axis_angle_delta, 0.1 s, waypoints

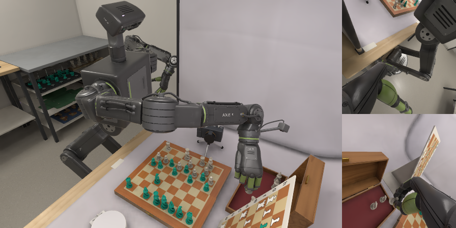R 597 -231 887, 2 0 -100, 20 -98 0, 2, tips 15 37 124, 24 57 125, 6 52 125, -10 41 59, -21 41 53. L -15 347 856, -85 -20 -48, -49 63 60, 96, tips 15 12 123, 21 -106 124, 4 -106 125, -13 -107 122, -28 -104 102. Base. Camera 527 -740 1453, -30 78 -55, 94 35 -1

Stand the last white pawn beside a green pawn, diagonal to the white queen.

right position: -8.9 4.0 0.8; rotation: 0.00 0.04 1.00 12.1; gripper: 0.0; thumb: 0.1 0.5 -0.1; index: -0.1 -0.5 -0.2; middle: 0.1 -0.1 0.0; ring: 0.0 0.1 -0.2; little: 0.0 0.0 0.0
left position: 0.1 0.0 0.0; rotation: 1.00 -0.05 -0.02 0.9
base: 0.0 0.0 0.0
